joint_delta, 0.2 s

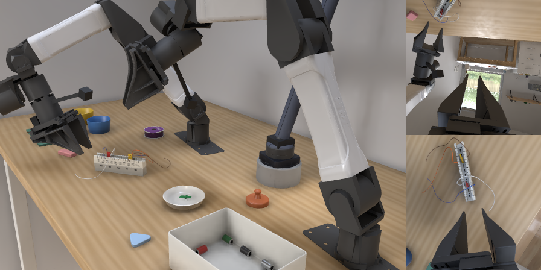R joints -3 39 76 85 76 37, 383 -254 55, -32 25 -91, 68 74 -3, 35. L joints 74 28 68 55 145 53, 305 -116 188, 87 -4 -50, 7 100 4, 22. Camera 547 717 420, -42 -84 -33, -90 44 0

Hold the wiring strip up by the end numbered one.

R501504512497488494500
